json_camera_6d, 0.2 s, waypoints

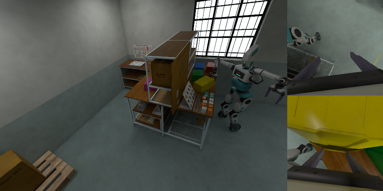R 1276 -260 2254, 4 83 56, -42 -49 76, 92. L 1543 45 1449, 11 81 58, 7 58 -81, 128. Base. Camera 2210, -11 -81 -58
{"right": {"position": [1.276, -0.260, 2.254], "rotation": [-0.904, 0.267, -0.333, -0.425, -0.492, 0.760], "gripper": 0.092}, "left": {"position": [1.543, 0.045, 1.449], "rotation": [0.992, -0.128, -0.008, 0.067, 0.576, -0.814], "gripper": 0.128}, "base": [0.000, 0.000, 0.000]}

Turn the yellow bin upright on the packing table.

{"right": {"position": [1.298, -0.290, 2.220], "rotation": [-0.924, 0.236, -0.300, -0.380, -0.507, 0.773], "gripper": 0.084}, "left": {"position": [1.543, 0.045, 1.449], "rotation": [0.992, -0.127, -0.008, 0.067, 0.577, -0.814], "gripper": 0.128}, "base": [0.000, 0.000, 0.000]}
